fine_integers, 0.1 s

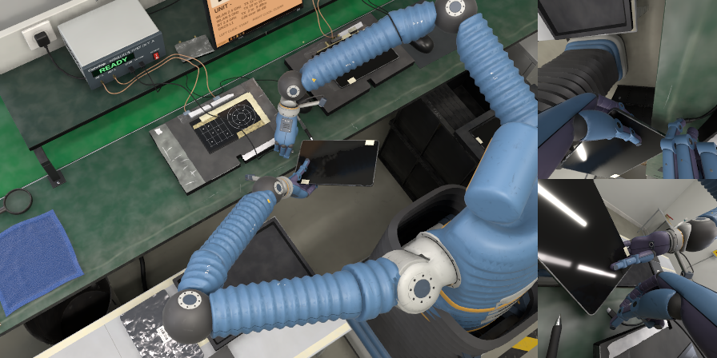R 610 200 25, 4 -4 -100, -73 69 -5, 7, tips 16 26 144, 15 61 142, 6 34 82, -9 31 70. L 520 190 46, 49 -84 -21, 58 14 80, 2, tips 13 -36 145, 24 -52 141, 11 -53 145, -10 -59 140. Camera -50 768 1678, 33 -25 -91, -54 -84 4
60955,19963,2518,-12362,28653,-786,677,1648,2572,14435,1526,6091,14228,551,3407,8211,-870,3125,7036,51956,19047,4590,15048,9574,-541,180,1321,-3567,14538,2383,-5175,14085,1073,-5318,14542,-972,-5910,14046

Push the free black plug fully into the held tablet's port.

60953,19965,2523,-12362,28650,-787,688,1465,2251,14401,1482,6042,14225,538,3433,8273,-875,3143,6972,52125,19435,4616,14966,9618,-639,0,2303,-7851,13402,2119,-4109,13578,414,-2935,13027,-952,-4254,13325
